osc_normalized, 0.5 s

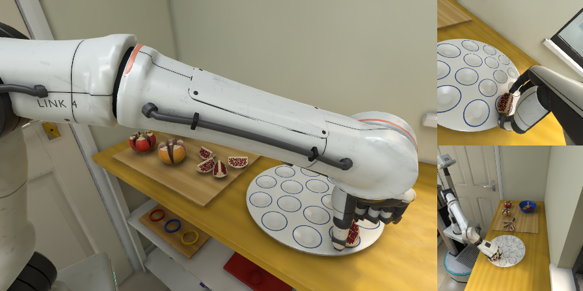R 664 -194 39, 0 0 -100, 96 27 0, 46, tips 21 20 176, 21 113 178, 9 63 92, -14 60 81, -32 59 74. Base. Camera 282 -365 452, 41 77 -48, 86 -51 -9

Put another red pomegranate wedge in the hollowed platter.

[0.000, 0.011, 0.000, 0.000, 0.000, 0.000, 0.30, 0.000, 0.000, 0.000, 0.000, 0.000, 0.000, 0.000, -0.009, 0.051, 0.001, -0.025, 0.063, 0.008, -0.024, 0.055, 0.000, 0.000, 0.000]
